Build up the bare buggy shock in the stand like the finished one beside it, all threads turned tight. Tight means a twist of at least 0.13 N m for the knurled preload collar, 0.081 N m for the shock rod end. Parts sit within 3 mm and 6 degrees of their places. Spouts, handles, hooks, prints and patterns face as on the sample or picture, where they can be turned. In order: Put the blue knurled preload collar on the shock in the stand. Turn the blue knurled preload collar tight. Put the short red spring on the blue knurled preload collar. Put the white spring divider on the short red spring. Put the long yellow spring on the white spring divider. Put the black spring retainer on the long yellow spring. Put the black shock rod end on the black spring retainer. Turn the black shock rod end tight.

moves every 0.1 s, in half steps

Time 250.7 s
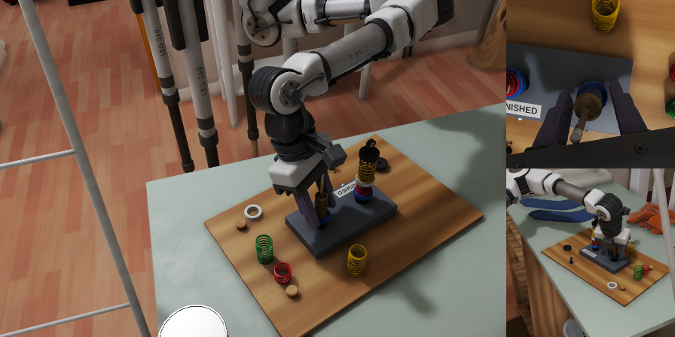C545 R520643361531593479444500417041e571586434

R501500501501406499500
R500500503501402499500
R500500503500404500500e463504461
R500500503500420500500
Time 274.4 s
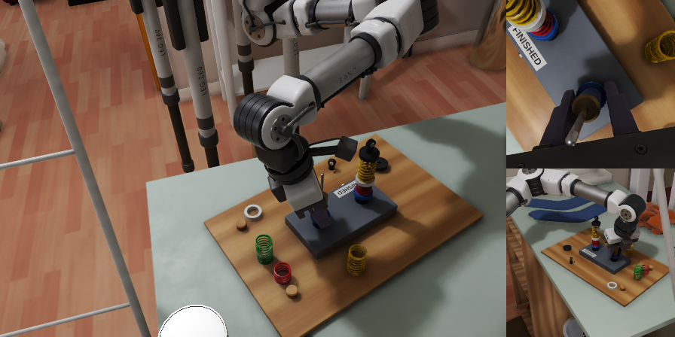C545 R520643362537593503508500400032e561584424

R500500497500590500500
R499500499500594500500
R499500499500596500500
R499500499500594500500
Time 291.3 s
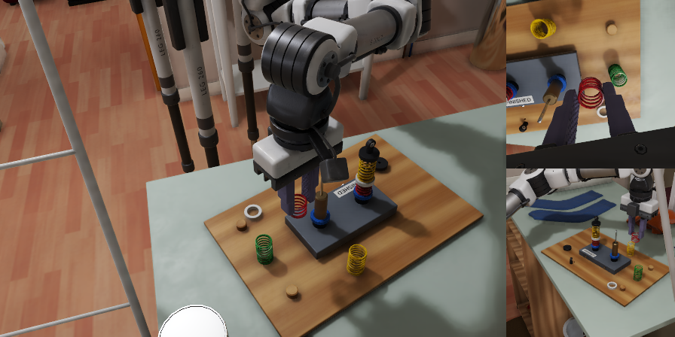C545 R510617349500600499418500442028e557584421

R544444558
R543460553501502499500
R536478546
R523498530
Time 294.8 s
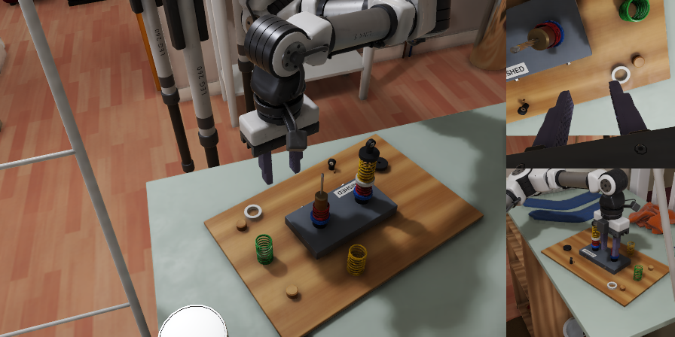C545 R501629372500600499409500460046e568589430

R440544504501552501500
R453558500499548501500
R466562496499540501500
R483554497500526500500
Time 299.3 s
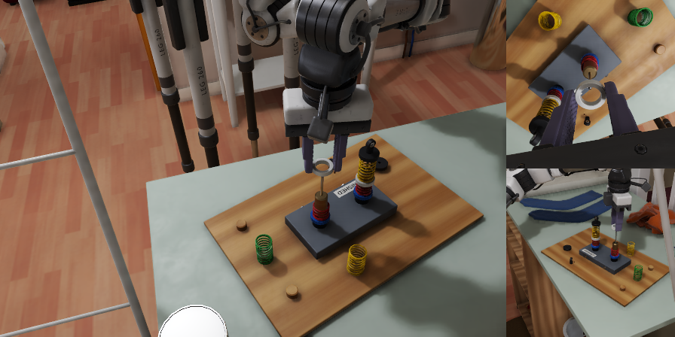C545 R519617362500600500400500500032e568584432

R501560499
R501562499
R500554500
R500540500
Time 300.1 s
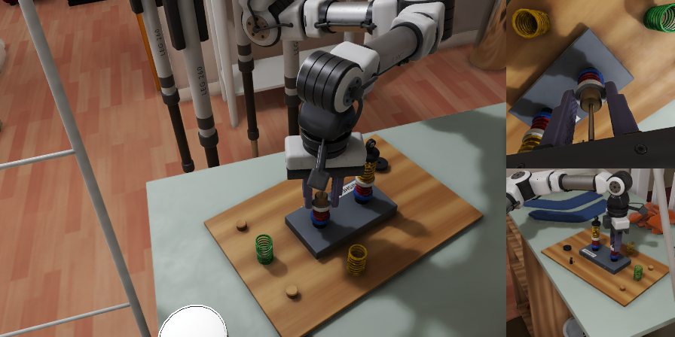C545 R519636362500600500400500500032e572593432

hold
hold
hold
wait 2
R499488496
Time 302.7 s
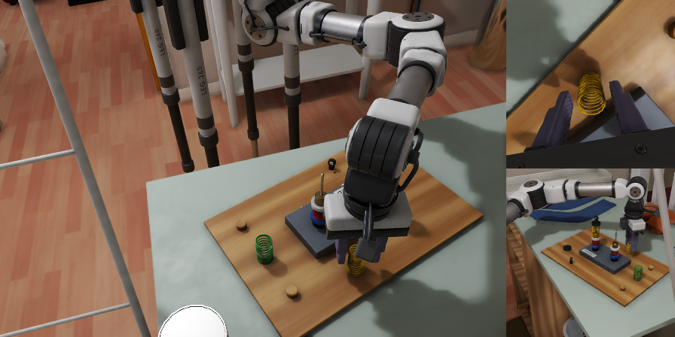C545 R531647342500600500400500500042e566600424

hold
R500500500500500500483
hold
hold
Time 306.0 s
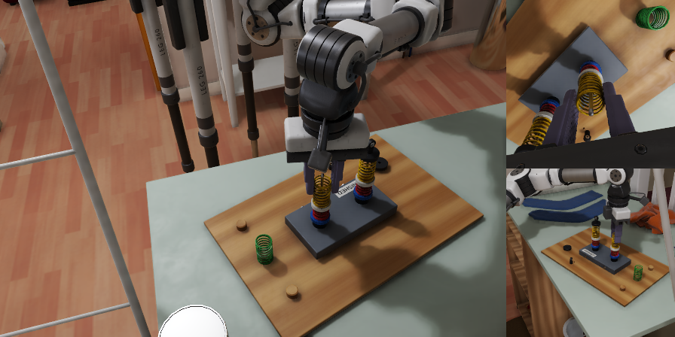C545 R519627362500600500400500500031e571589432

hold
hold
hold
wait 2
R500482500
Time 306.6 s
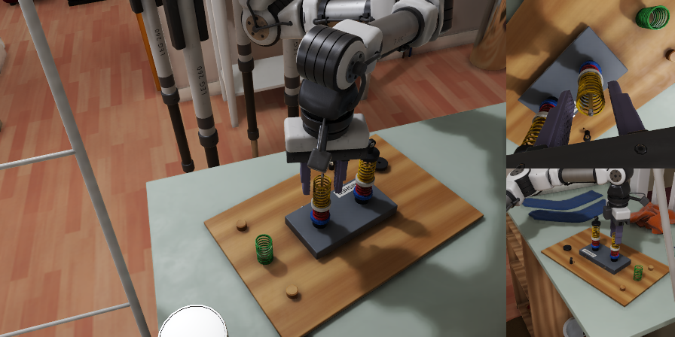C545 R519627362500600500400500500039e571589432

R503460503
R511442512500498500500
R522434523500496500500
R537440539500496500500
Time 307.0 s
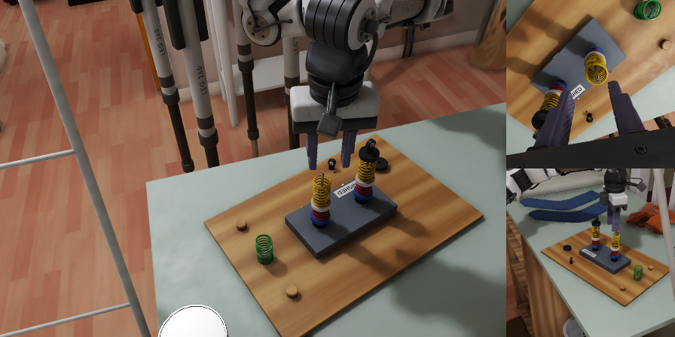C545 R522614365500600500400500498039e570584435

R550454552500494500500
R561472564500494500500
R566490570500492500507e539482587
R566512570503492500500e539490593
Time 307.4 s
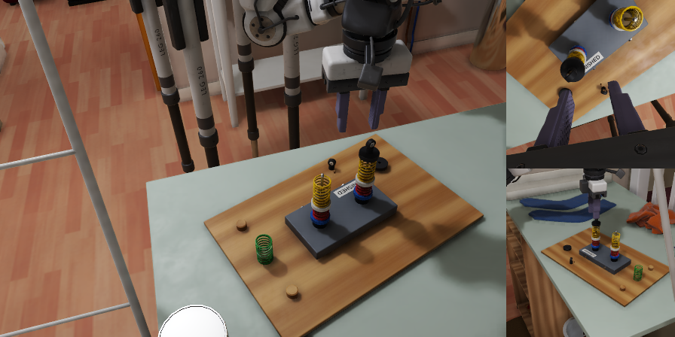C545 R536610379500600499400500493039e578580450

R565530568503492500500
R558550561500492500500
R552564552500492500500e530522581
R544578544500492500500e519510573
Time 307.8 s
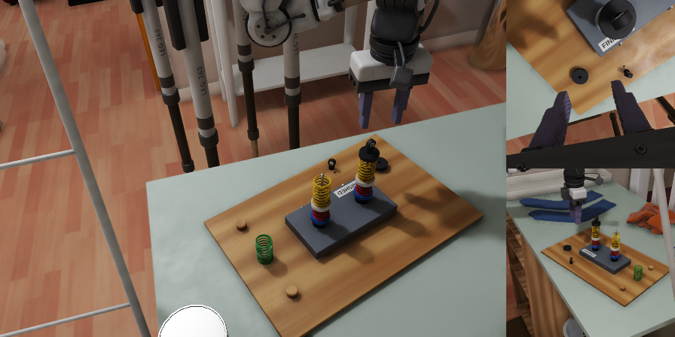C545 R548621392500600500401500487046e586584469

R533586535501494499500e518524557
R522588523500494500500e516538534
R514584512
R507566507500498500500
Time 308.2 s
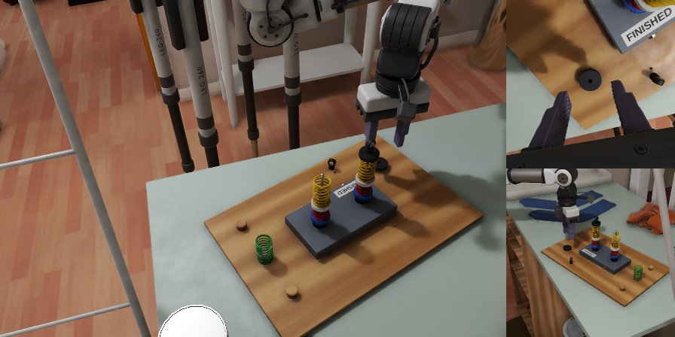C545 R552640397500600500401500483046e590591478

R500546503500498500500
R500524500
hold
hold
hold
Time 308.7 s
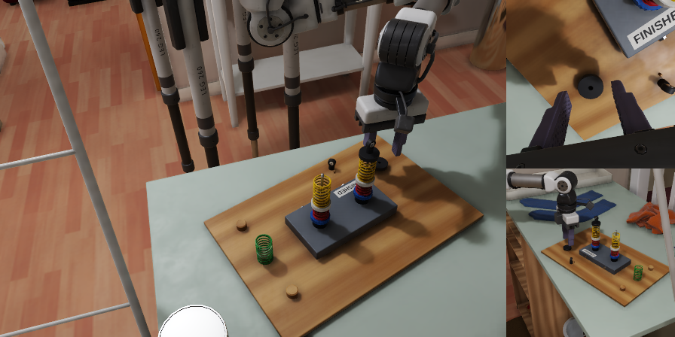C545 R552645397500600500402500483046e590594478

hold
R501516504
R500532508
R500536506
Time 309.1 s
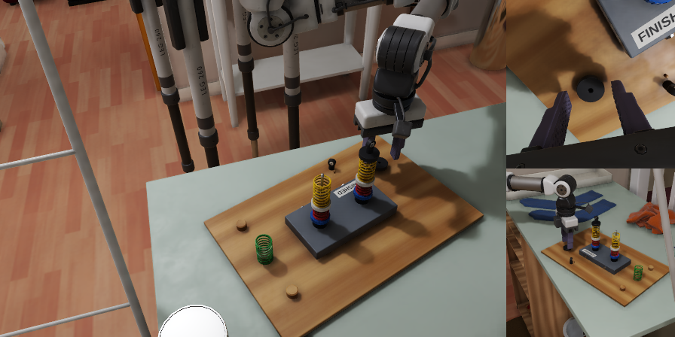C545 R552649398500600500402500483046e591595479

R501530501
R500518500
hold
hold
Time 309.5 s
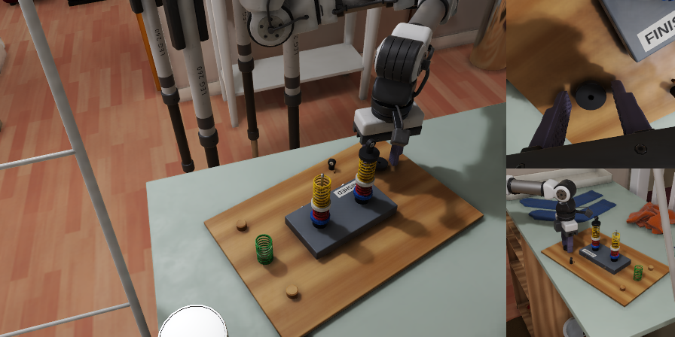C545 R552652398500600500402500483046e591597479

R500500500501500499482
hold
R500500500500500500500
hold
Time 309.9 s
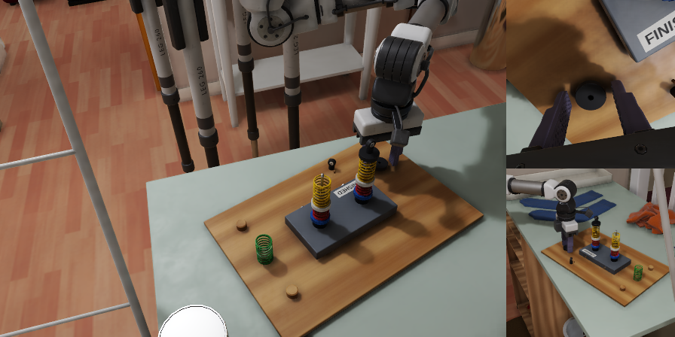C545 R552652398500600500402500483043e591597479

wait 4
R500500500500500500495
hold
hold
R500480500
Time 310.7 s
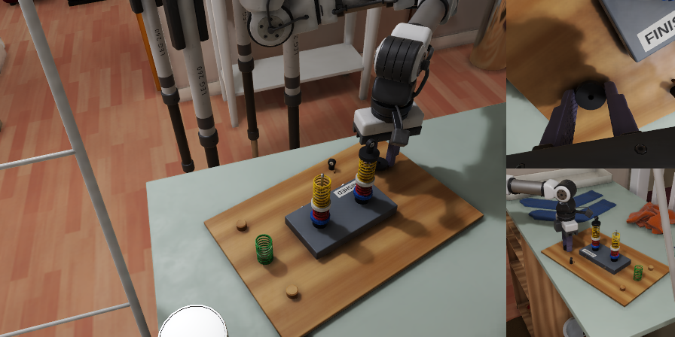C545 R552652398500600500401500483031e591597479

R500458500
R497432497
R494414494
R489404488
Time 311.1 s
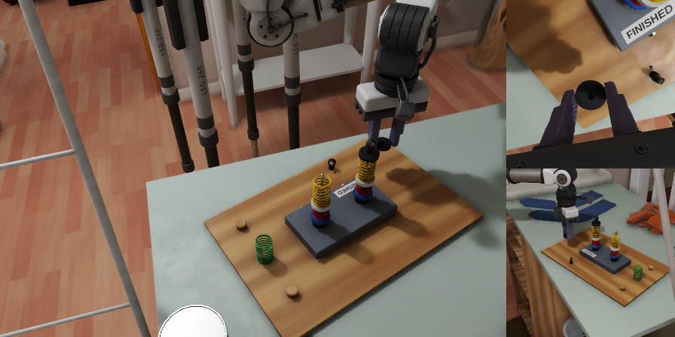C545 R552636397500600500402500483031e590590478

R479404481
R470408471
R463416461
R452428449
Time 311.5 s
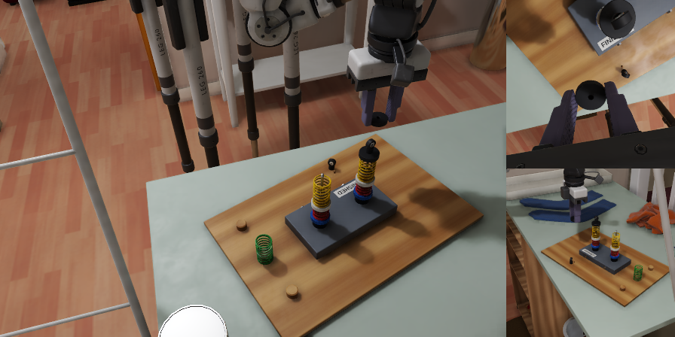C545 R545616390500600500402500482031e585579470

R443442441
R438460432e460476417
R434476428
R431494425
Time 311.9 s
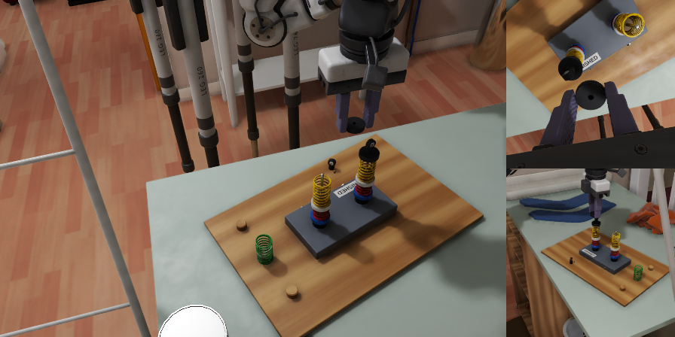C545 R531608375500600501402500482031e575573452

R433508426
R444520438
R456528454499500501500
R474530472
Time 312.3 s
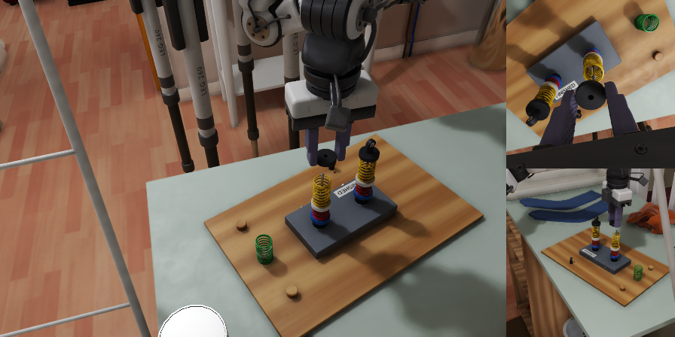C545 R519613362500600500402500483031e567573438

R490526487
R497516497
R500506500
hold
hold
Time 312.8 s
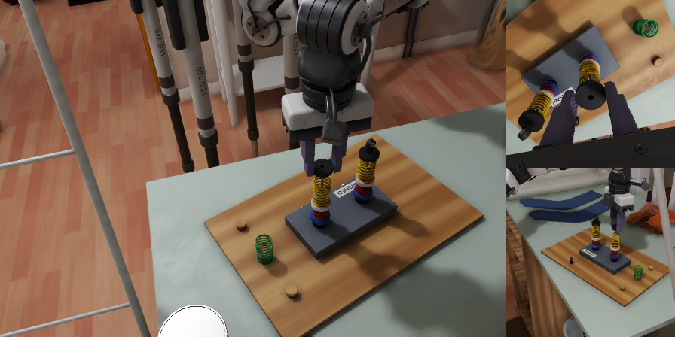C545 R519616362500600500402500482031e566575436

hold
R499502501
R499504501
R501506501
R501508501
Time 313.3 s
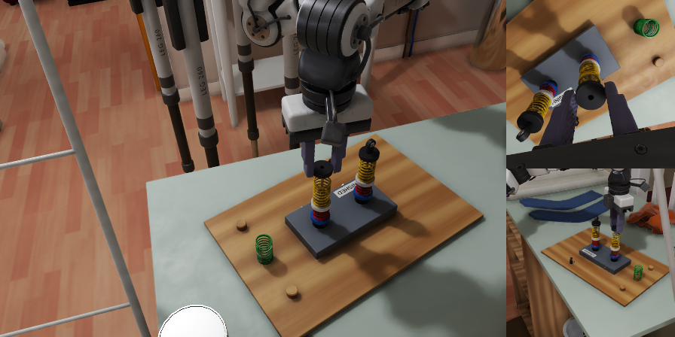C545 R519617362500600500402500482032e567575436

R500510500
R500516500
R499520501503488500500
R497514503503472500500
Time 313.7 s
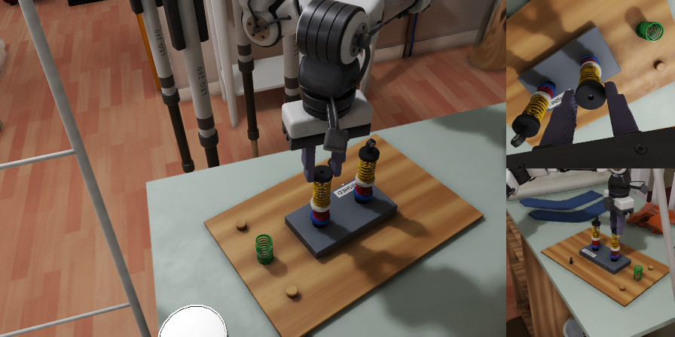C545 R519619361500600500403500476032e567576436

R499508501500464500500
R499508501500466500500e503508497
R500508500501488501500e509530489
R501506501501518501500e509530489
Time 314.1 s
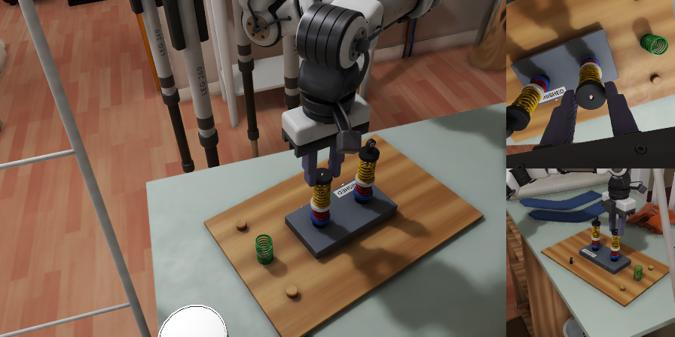C545 R519621361500600500407500463031e568577436

R503504503500534500500
R501502504500536500500
R498504504501536499500
R498504504501538499500
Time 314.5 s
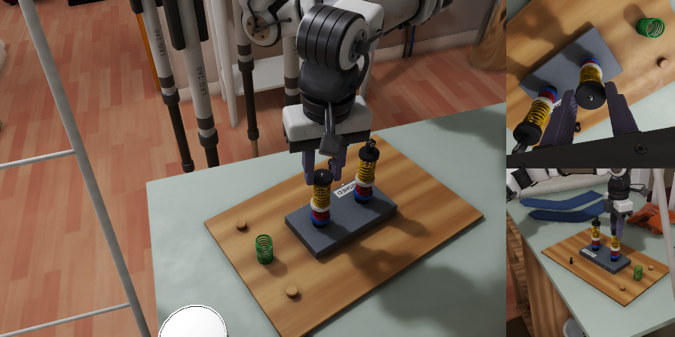C545 R519621361500600500401500489031e569581435

R498506504500538500500
R497506503501534501500
R498506504503512500500
R500508503503484500500
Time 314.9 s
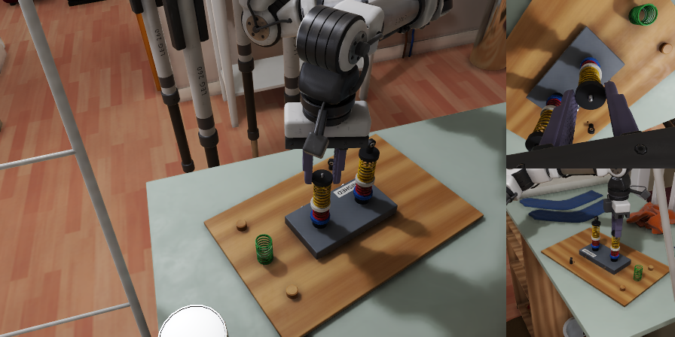C545 R519622361500600500400500504032e569582434

R500508503501468499500
R500508503500464500500
R500508503501474501500
R500508503503488500500
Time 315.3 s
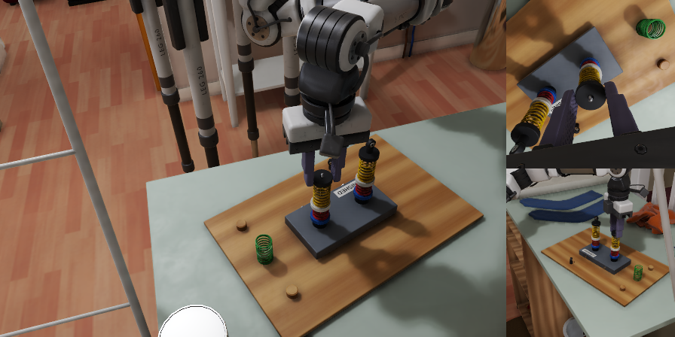C545 R519622362500600499401500484031e569581435

hold
hold
R500500500500500500500
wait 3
R500500500500500500510
hold
hold
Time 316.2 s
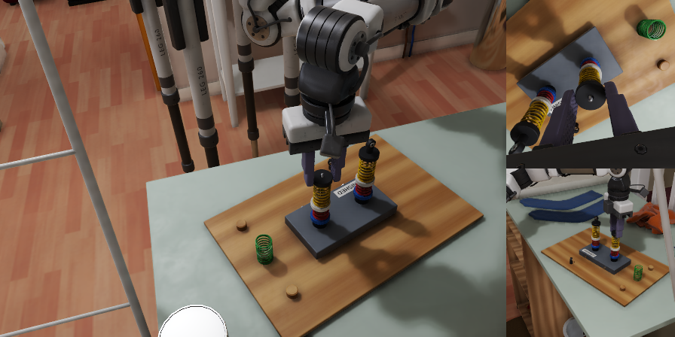C545 R519622362500600499401500483037e569580435

hold
R500498500
R500488503503496500500
R503478511503492500500
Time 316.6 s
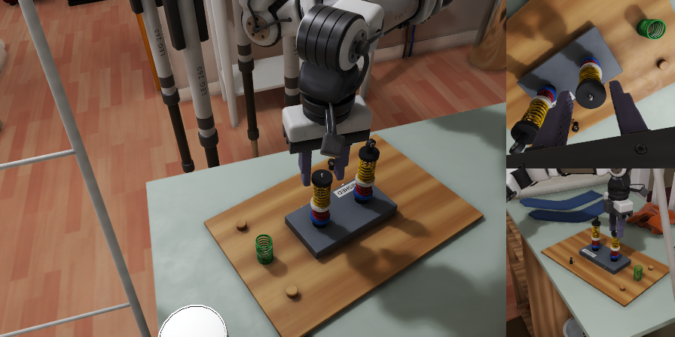C545 R519621362500600500402500482041e568580435

R506478527500488500500
R513488546500480500500
R520504564500464500500
R524520577500450500483
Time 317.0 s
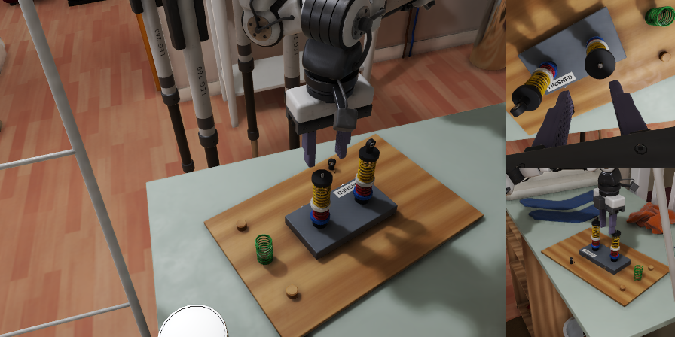C545 R521618371500600500406500466041e573577443

R523532580500444500500
R522542576501440501500e539518565
R521550568503440500500e540536556
R521558563501442499500e531526556
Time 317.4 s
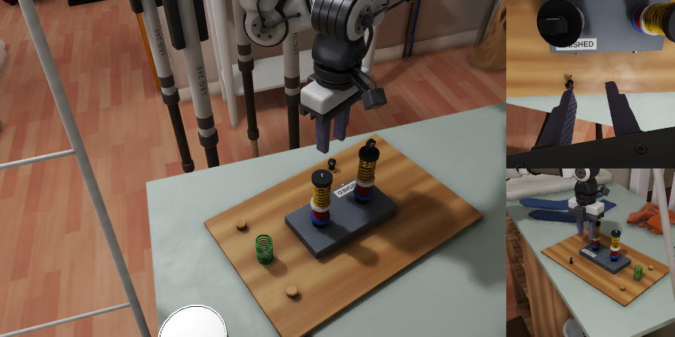C545 R526627388500600500430500429026e581580458

R518566557500448500500
R513568546500456500500
R506560527501472501500
R504544510501486501500
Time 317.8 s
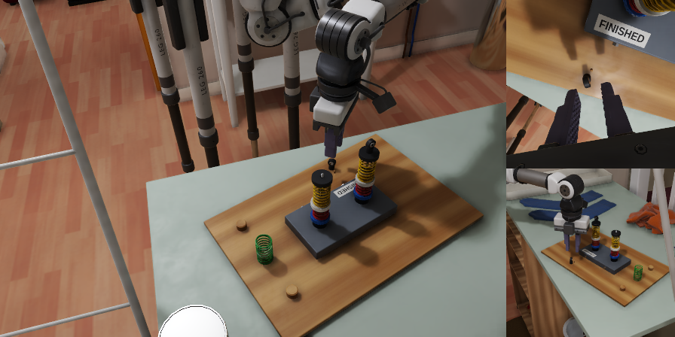C545 R529641398500600500456499410024e585583468

R501522501
R500506500
hold
R500500500
R501504501
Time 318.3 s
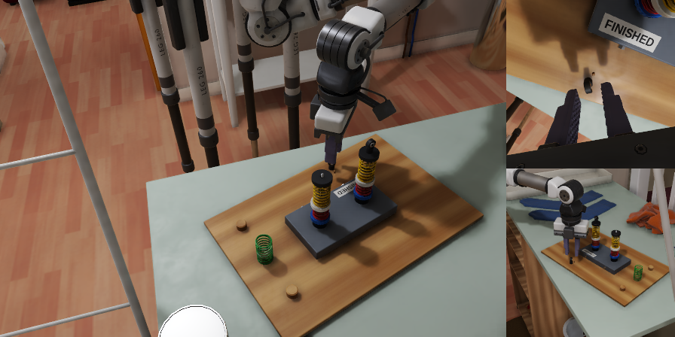C545 R529644398499600500458500409024e586584468

R501514504500504500500
R500524506501508499500
R498526504
R499522501500504500500
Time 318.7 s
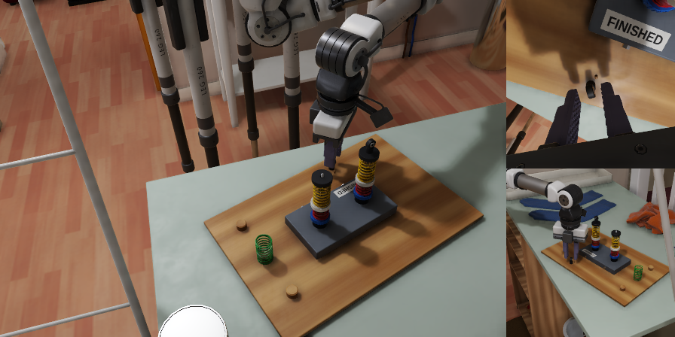C545 R529648399500600501454501411024e586585468

R501512501
R501504501
hold
R500500500500500500483
hold
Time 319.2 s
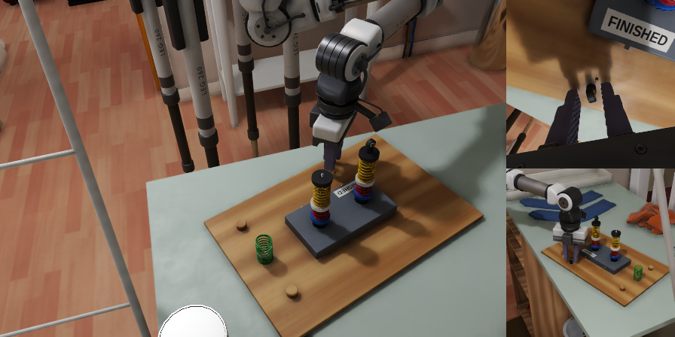C545 R529650399500600500453500412024e587586468

R500500500
hold
hold
hold
hold
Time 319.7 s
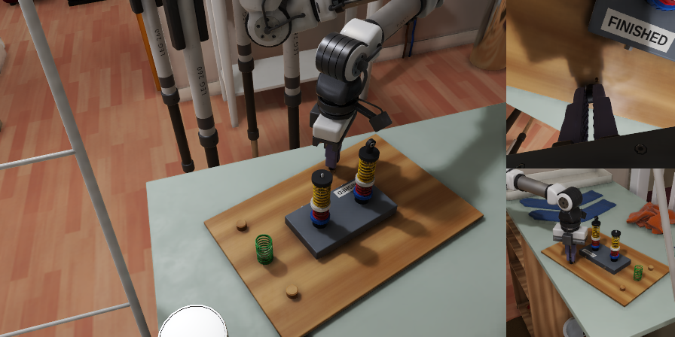C545 R529650399500600500453500412008e587586468

R500500500500500500497
R500500500500500500506
hold
hold
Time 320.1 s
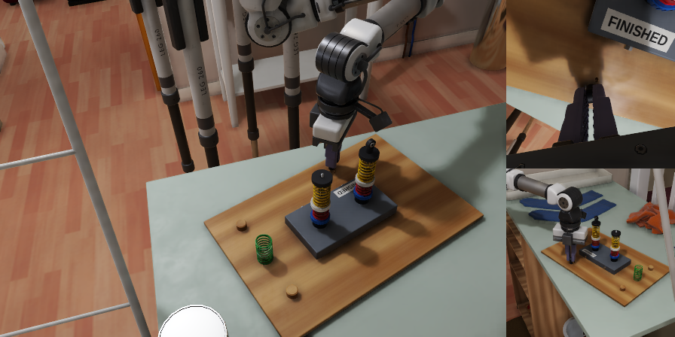C545 R529650399500600500453500412007e587586468

hold
hold
hold
R500482500500498500500
R499460499500494500500
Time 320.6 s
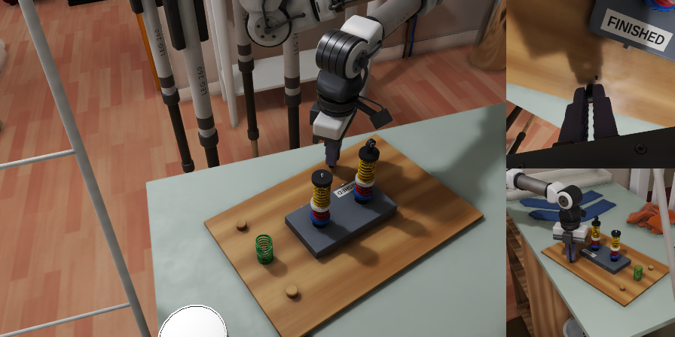C545 R529647399500600500454500411007e586585468

R497436491500484500500e492478497
R493420481500470500500e493492481
R491418470500458500500e485480470
R487424457500450500500e475462465
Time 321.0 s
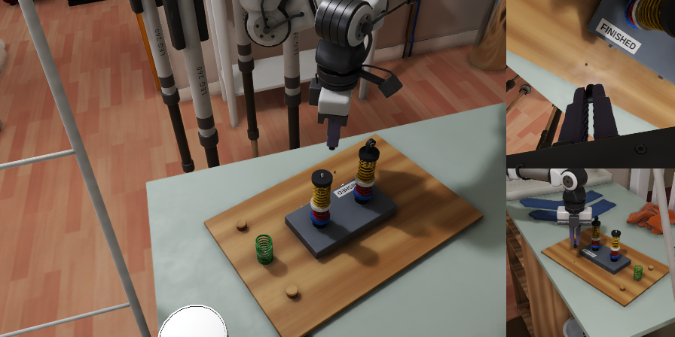C545 R528630394500600500478500402007e584581465

R483430447500444500500e473476448
R483438442500442500500e470480443
R482448434500444500500
R481452430500444500500e455460447
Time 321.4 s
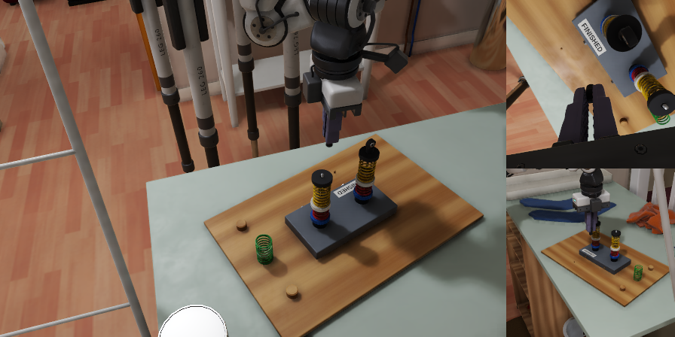C545 R524617380500600500521500402007e577574454

R478458424500448500500e458488432
R476466423500454500500e458498430
R481482430500464500500e459494442
R484492446499476499500e467494460
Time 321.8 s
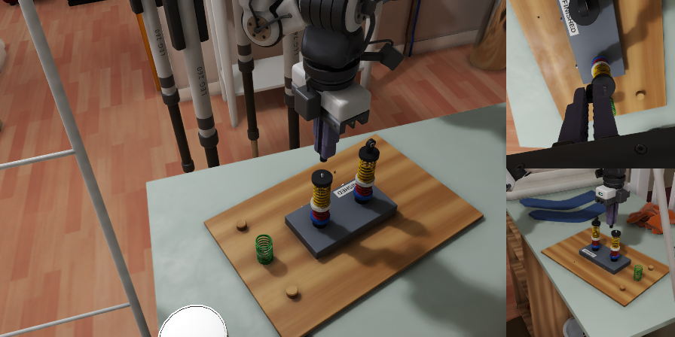C545 R520611365500600501550501414007e567572440

R492508469499488499500
R498518486
R499516496
hold
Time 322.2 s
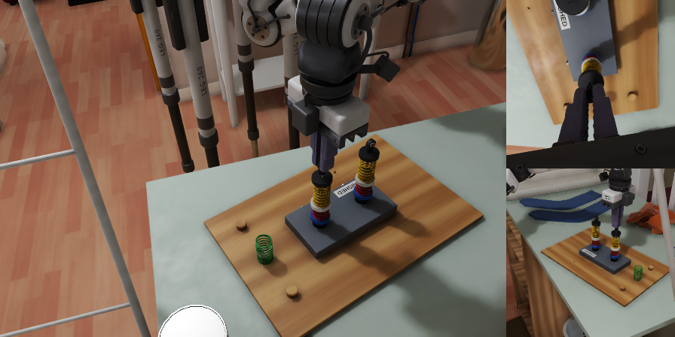C545 R519614362500600500553500415007e565572436

hold
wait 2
R503502500
hold
R501504499
